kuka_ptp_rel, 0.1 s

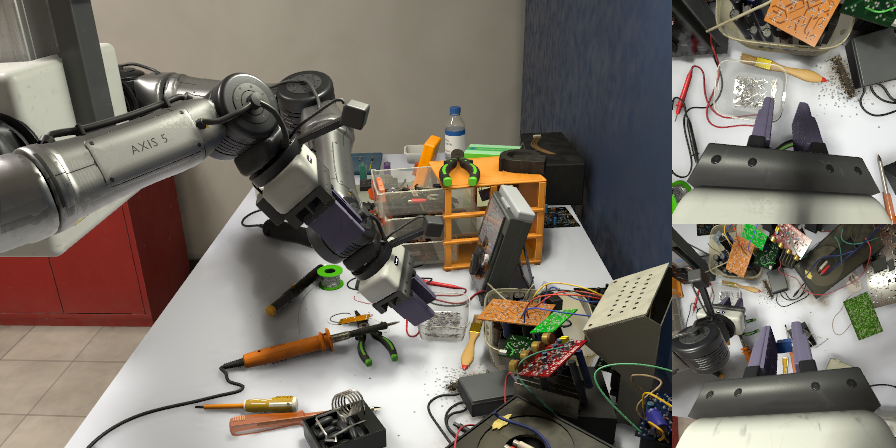R joints 107 63 -97 121 72 -68 -127, 532 -271 1038, 60 12 -79, 19 -98 0, 21. L joints 89 -4 -111 75 53 -74 -96, 611 -92 833, 62 12 -77, -7 -98 -21, 26. Torso joints 238. Base. Camera 636 -921 1322, -16 91 -39, 99 14 -7

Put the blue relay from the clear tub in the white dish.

R: GRIP(15.9)
L: PTP_REL {A1 -0.82, A2 -0.27, A3 -0.25, A4 -1.71, A5 -0.35, A6 1.00, A7 -0.72}
